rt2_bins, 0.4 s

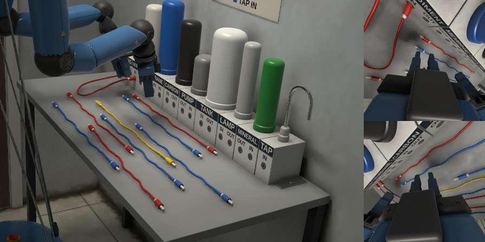R 476 -59 97, 30 22 -93, -38 -86 -32, 22. L 479 126 96, 30 -21 -93, 38 -87 32, 22. Base. Camera -358 -1495 684, 52 77 -38, 84 -53 9

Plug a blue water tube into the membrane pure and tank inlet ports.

0 121 42 127 115 138 74 196 121 86 128 141 138 183 195 128 128 128
